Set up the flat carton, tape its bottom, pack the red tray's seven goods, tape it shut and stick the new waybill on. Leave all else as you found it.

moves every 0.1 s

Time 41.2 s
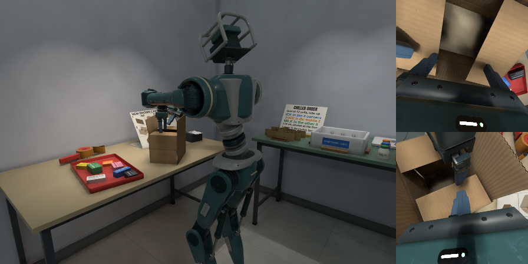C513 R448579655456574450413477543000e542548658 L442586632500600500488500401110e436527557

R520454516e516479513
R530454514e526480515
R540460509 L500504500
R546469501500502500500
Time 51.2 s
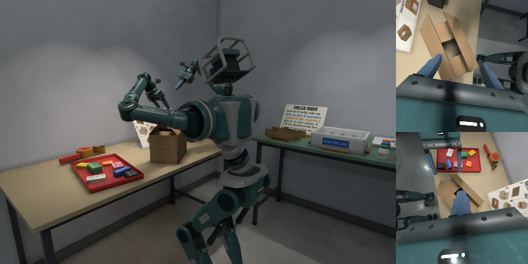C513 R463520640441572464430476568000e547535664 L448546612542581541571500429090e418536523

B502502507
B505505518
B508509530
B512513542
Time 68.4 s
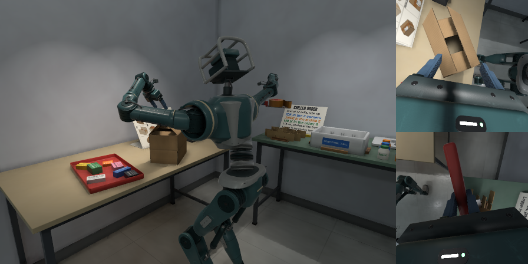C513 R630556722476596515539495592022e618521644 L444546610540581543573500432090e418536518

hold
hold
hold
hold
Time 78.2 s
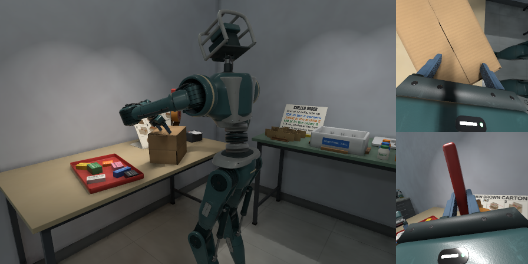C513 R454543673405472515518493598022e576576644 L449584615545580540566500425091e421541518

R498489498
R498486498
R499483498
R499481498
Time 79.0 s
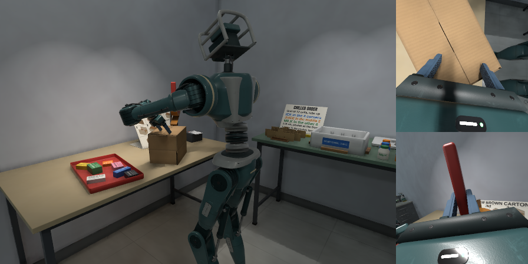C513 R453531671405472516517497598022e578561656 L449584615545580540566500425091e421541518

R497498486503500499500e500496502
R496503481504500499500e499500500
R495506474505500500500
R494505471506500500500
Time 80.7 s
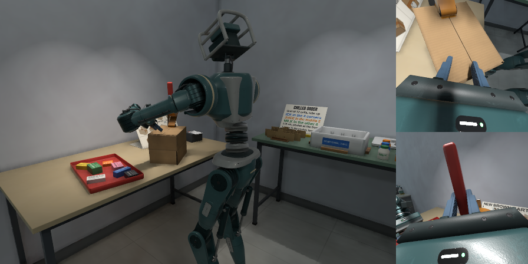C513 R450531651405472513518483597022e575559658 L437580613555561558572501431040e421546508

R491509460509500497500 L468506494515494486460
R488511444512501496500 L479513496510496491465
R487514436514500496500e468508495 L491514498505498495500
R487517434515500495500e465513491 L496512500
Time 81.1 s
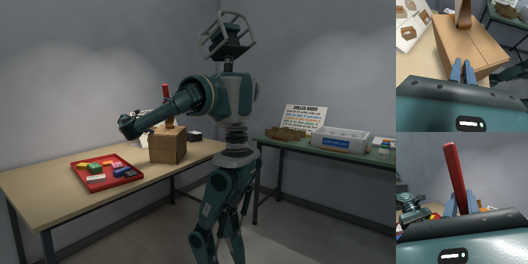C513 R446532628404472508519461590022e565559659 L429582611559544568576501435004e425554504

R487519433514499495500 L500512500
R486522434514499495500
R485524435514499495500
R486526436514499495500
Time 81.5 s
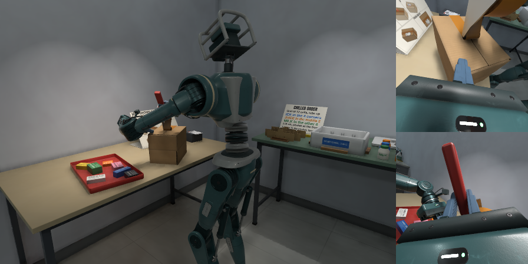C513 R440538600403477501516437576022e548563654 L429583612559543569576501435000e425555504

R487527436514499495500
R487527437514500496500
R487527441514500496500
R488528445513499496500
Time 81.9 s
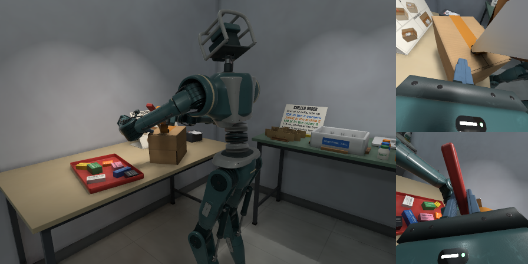C513 R435548575402483496512418556022e530566642 L429583612559543569576501435000e425555504

R490526453511499496500
R492524461510500497500
R493521468508500498500
R494518472506500498500
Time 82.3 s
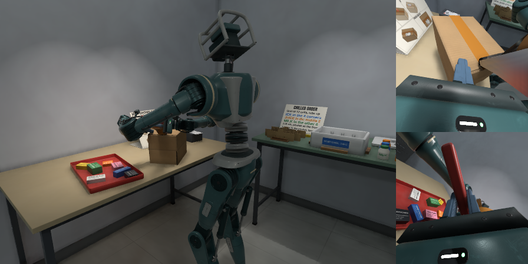C513 R432556559401488493509408538022e520568631 L429583612559543569576501435000e425555504

R495517478503500498500
R496517485501500499500
R498517496502500499500
R499513503 L501512499
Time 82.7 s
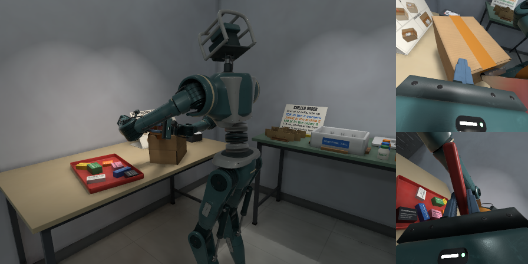C513 R431563553401490493507407536021e518570625 L429583612559543569576501435000e425555504

R500510508503500499500
R500506510
R500503511504501500500
R499502510
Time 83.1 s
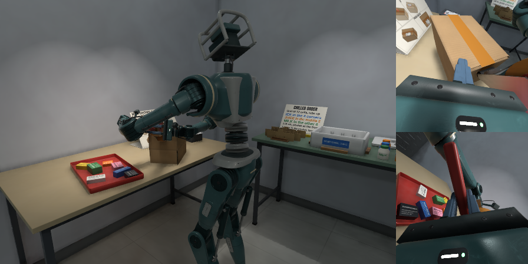C513 R432566555401490492506407536022e520571627 L429583612559543569576501435000e425555504

hold
R498500505
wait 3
R498502505
R498505505
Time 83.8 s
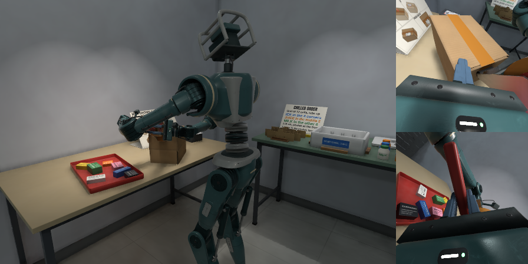C513 R432566556401490492506407536022e521571627 L429583612559543569576501435000e425555504

R499508505
R499511505
R498510505
R498506506503501500500
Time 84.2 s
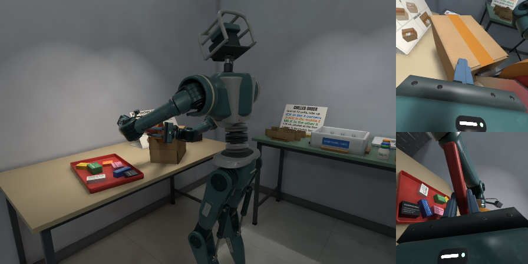C513 R432569556401490492507407536022e522572627 L429583612559543569576501435000e425555504

R499496509499501500500
R500486515493501501500
R502473525485501503500
R504464532478502505500
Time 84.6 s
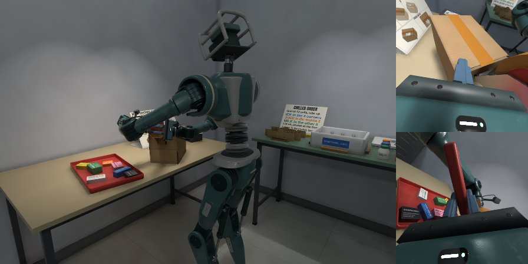C513 R433564560401487493508414550022e524572629 L429583612559543569576501435000e425555504

R505462536476502505500
R504467534478501505500
R503477526484501504500
R502485516490500503500
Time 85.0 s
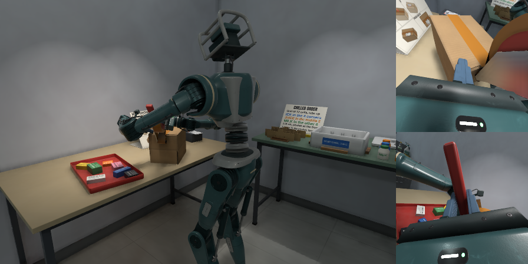C513 R435551573402479501514437576022e531573635 L429583612559543569576501435000e425555504

R499486503495500501500
R497481492498501500500
R497467488496501501500
R497456492494500502500
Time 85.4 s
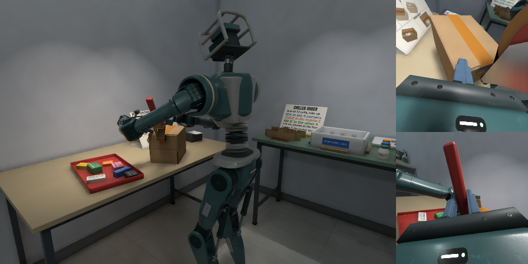C513 R435542572403478503516443581022e527573632 L429583612559543569576501435000e425555504

R497454509496500501500
R495460527500501499500
R490478544509502496500
R485495554517503495500
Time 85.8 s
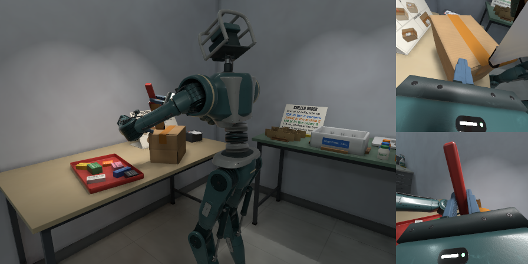C513 R433526581402479504516442580022e524564639 L429583612559543569576501435000e425555504

R481504560521503496500
R479507561520503498500
R477508561515502500500
R476510559511501502500
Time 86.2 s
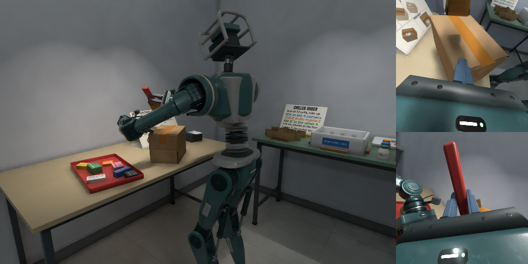C513 R425529606402481502516423562022e534552654 L429583612559543569576501435000e425555504

R475513558507500502500e516501507
R476517557504499501500e512508501
R478523555502497498500e509509499
R481529554500496494500e506507499
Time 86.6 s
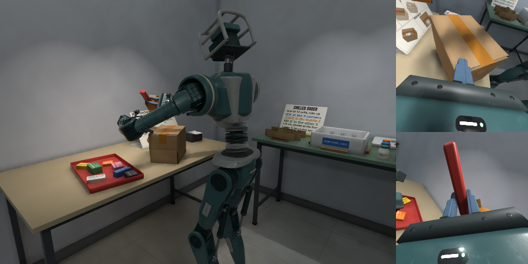C513 R415535630402480498515419557022e539554656 L429583612559543569576501435000e425555504

R487534554497496490500
R493537553495497487500
R500539553493498483500
R507541551491500481500
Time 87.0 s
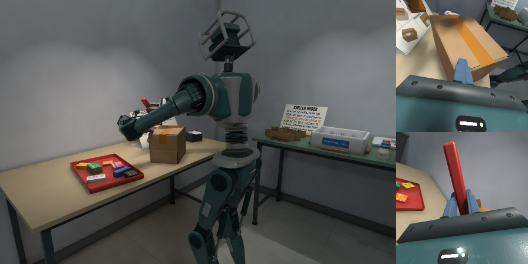C513 R412551652400498493497423564022e542551659 L429583612559543569576501435000e425555504

R514543551490502479500
R519544547490504478500e508465515
R525543546488507477500
R530545541487509476500
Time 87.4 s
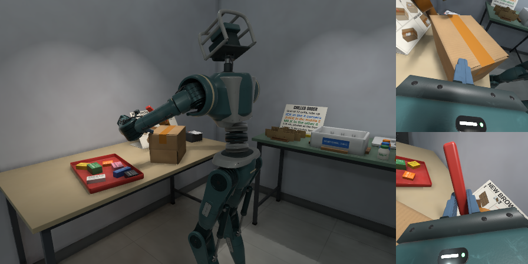C513 R420569672404528496479440577022e546537665 L429583612559543569576501435000e425555504

R535545538486511475500
R539545532485512475500
R543545525485515474500e499471502 Le500501502
R547547518485516474500e498475501
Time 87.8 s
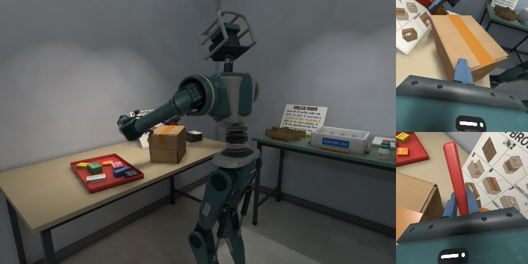C513 R438589686420560502478469592022e547523668 L429583612559543569576501435000e425555504

R549547509486518473500e495478499
R551546502486520473500e495487499 Le499498500
R553544496488521473500e496493499 Le499497500
R552542492490521474500e499500500
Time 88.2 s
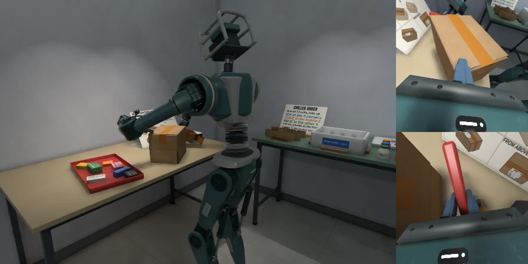C513 R460608688450586505500494600022e546517667 L429583612559543569576501435000e425554504

R543539491493518478500e497508500
R530537492496513484500e496519499
R515535493498507491500e498527499
R505531497e499530498
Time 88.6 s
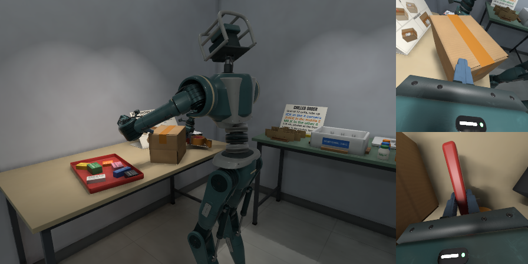C513 R474624685472596507520499598022e546524667 L429583612559543569576501435000e425555504

R501523499
R500516499499500499523
R498509500
hold
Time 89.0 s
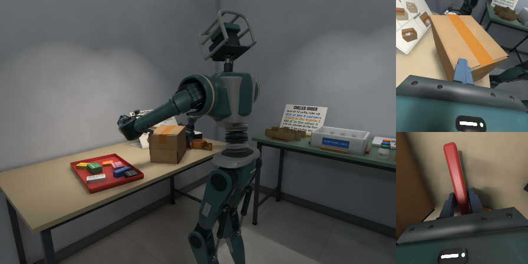C513 R474631685474596505520500598036e545530666 L429583612559543569576501435000e425554504

hold
R499501500
hold
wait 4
R498501501
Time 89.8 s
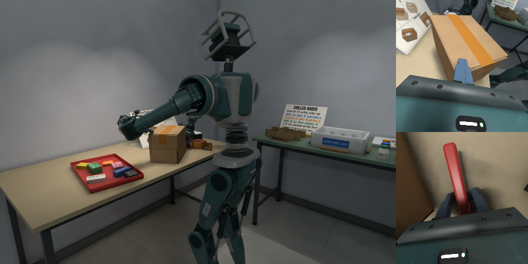C513 R474631685473596506520500598045e545530666 L429583612559543569576501435000e425554504

hold
hold
R499502500
hold
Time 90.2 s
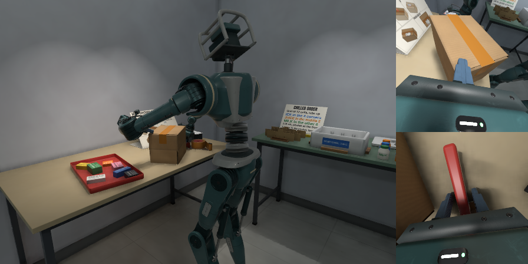C513 R474631685473596506520500598045e545531666 L429583612559543569576501435000e425554504

R500499500 L501511498
R503491500 L501504497497501502500
R506480500500499500500e516489506 L502495495499501505540
R508464500499496502500 L505487488503504513540
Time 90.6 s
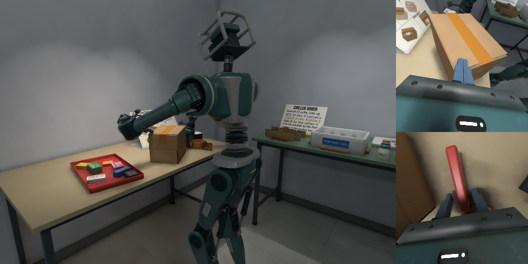C513 R475625685473596505519500598045e548528667 L429581610557545568575505434004e424553503

R510453500499491505460 L508481480508507522540
R505452499499482511460 L510489474512510529540
R499455496499474516460 L512499474514511533540
R494457492499469520465 L512507479516510535540
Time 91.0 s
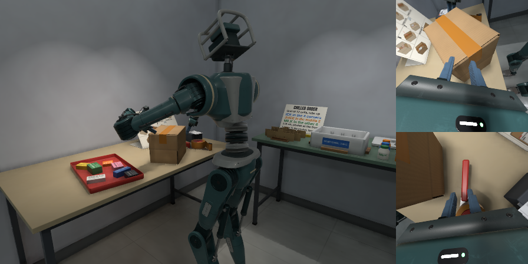C513 R477605684456589494490502599021e565522670 L433578600545555571554547430040e424549489

R491456487500467522500 L512511484516509536540
R491454484501467524500e524507498 L513515488517508535540
R492454483501467525500e517507498 L513517492517507535540
R494457481501467525500 L513517494517506535538e510502479
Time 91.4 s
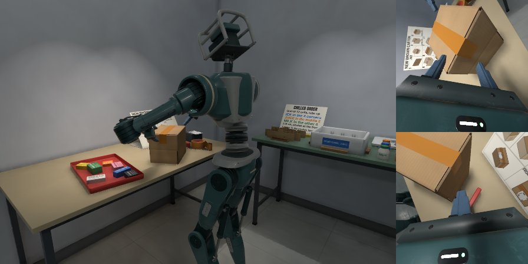C513 R473585677436570468446489583000e575525669 L439584595524552582512582444076e429550476

R495462478502469525500 L514516495517507535500
R496472479501477520500 L517514494517508535500
R497484484500485513500 L519513493516508535500
R498493491500492507500 L519511492515508536500
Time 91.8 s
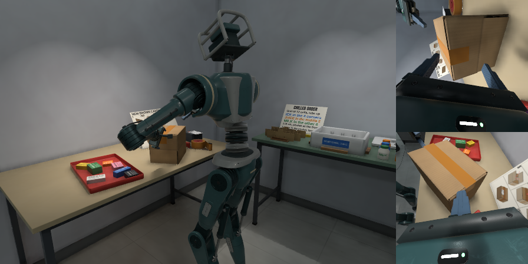C513 R472575669433554449428472564000e576529669 L446590592510538592462587468100e435554468

L518510491514508537500
L518509491514508537500
R500500500 L517509491513509537500
L517509491513509537500
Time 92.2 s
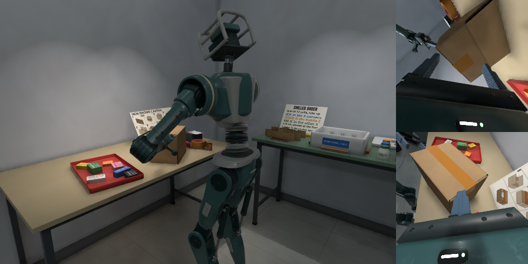C513 R472574669433553448428471563000e576530669 L453594588505521598419558491100e447564461

L517508491514508536500
L519509490514508535500
L520509490513508533500
L517508492511506526500
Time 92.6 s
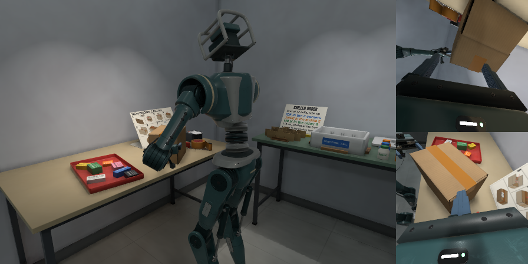C513 R472574669433553448428471563000e576530669 L461597584510504599401512509100e459570458

L512505495508504517500
L507503498504502509500
hold
L500500500
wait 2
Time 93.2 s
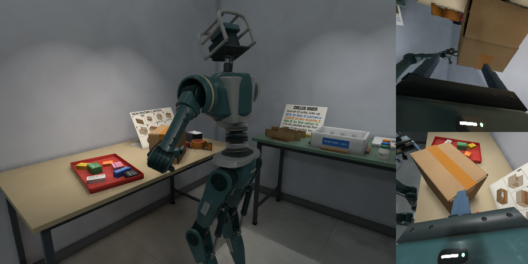C513 R471575669433553448428471563000e576530669 L463598583512500599401500512100e463572457

hold
R501500500
hold
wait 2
B504502499
